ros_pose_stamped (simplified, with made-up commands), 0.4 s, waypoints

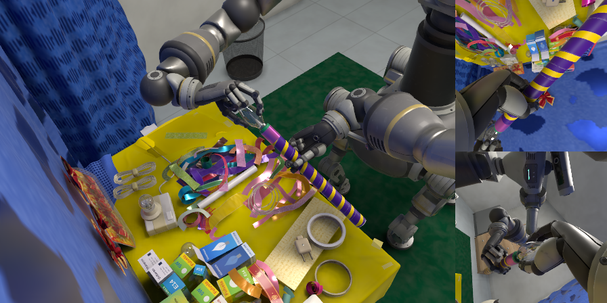R 648 -49 342, -24 78 -58, -68 29 67, 28, tips 13 18 104, 20 59 105, 5 58 105, -8 34 51, -17 33 47. L 631 60 271, 92 26 30, -39 49 78, 0, tips 12 -32 103, 19 -44 104, 5 -42 104, -8 -37 47, -18 -35 43. Camera 950 385 879, -30 -56 -77, -80 59 -11
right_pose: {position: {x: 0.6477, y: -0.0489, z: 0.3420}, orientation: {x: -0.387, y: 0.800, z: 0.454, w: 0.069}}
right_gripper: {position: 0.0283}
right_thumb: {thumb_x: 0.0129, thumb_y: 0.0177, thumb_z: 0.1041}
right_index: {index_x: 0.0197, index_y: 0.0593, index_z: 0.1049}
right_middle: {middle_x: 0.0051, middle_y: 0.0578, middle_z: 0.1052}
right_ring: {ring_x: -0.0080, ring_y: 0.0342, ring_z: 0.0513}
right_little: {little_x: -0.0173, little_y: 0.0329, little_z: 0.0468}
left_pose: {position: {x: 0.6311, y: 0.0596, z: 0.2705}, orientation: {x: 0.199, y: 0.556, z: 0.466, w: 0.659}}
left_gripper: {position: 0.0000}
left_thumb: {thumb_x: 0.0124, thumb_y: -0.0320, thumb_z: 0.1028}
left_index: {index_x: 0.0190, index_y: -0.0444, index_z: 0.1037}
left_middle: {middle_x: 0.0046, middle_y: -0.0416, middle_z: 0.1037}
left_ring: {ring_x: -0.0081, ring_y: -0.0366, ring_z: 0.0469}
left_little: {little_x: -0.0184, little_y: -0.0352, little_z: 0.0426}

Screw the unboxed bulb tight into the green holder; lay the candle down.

right_pose: {position: {x: 0.6476, y: -0.0491, z: 0.3418}, orientation: {x: -0.044, y: 0.885, z: 0.448, w: -0.118}}
right_gripper: {position: 0.0137}
right_thumb: {thumb_x: 0.0139, thumb_y: 0.0316, thumb_z: 0.1011}
right_index: {index_x: 0.0189, index_y: 0.0524, index_z: 0.1034}
right_middle: {middle_x: 0.0051, middle_y: 0.0507, middle_z: 0.1031}
right_ring: {ring_x: -0.0080, ring_y: 0.0341, ring_z: 0.0487}
right_little: {little_x: -0.0175, little_y: 0.0329, little_z: 0.0442}
left_pose: {position: {x: 0.6310, y: 0.0596, z: 0.2710}, orientation: {x: 0.199, y: 0.556, z: 0.466, w: 0.659}}
left_thumb: {thumb_x: 0.0135, thumb_y: -0.0416, thumb_z: 0.0994}
left_index: {index_x: 0.0176, index_y: -0.0378, index_z: 0.1010}
left_middle: {middle_x: 0.0050, middle_y: -0.0383, middle_z: 0.1015}
left_ring: {ring_x: -0.0082, ring_y: -0.0361, ring_z: 0.0472}
left_little: {little_x: -0.0181, little_y: -0.0351, little_z: 0.0429}
